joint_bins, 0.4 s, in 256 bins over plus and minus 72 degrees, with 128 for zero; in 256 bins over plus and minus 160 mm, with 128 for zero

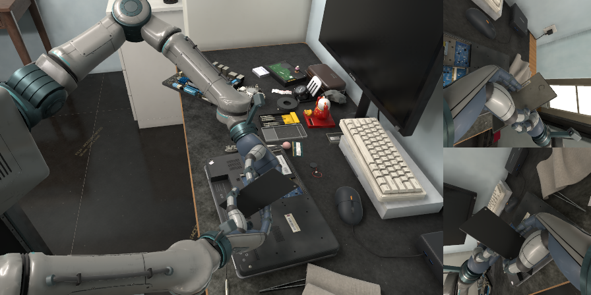R joints 107 -2 45 66 55 -32 18, 585 245 134, -34 94 -2, 74 25 -62, 65, tips 16 6 122, 24 86 123, 7 86 123, -8 29 70, -16 30 61. L joints 150 66 6 100 32 -31 23, 601 271 163, 30 -95 0, -73 -23 64, 48, tips 16 -13 122, 23 -73 123, 7 -80 123, -8 -29 64, -17 -31 57. Torso joints 676. Camera 736 -169 691, -34 65 -67, 89 46 -1

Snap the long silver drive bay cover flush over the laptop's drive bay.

128 128 128 128 128 128 128 138 128 128 128 128 128 128 128 128 128 128 127 125 128 128 127 128 128 128 128 128 128 128 177 127 139 129 128 117 128 128 117 129 128 127 135 127 127 135 128
